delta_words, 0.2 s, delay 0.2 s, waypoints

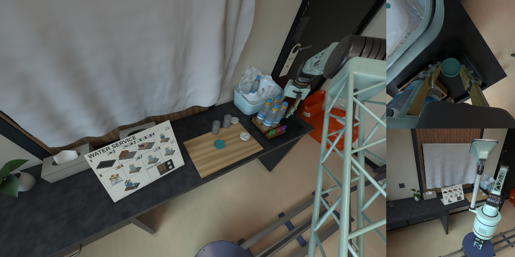R 654 767 810, 0 100 0, 92 0 -38, 67. Base. Camera 820, 0 76 65, 100 0 0

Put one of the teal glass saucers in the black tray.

R down 22 away 2 tipaway 0 close 3 B500500501
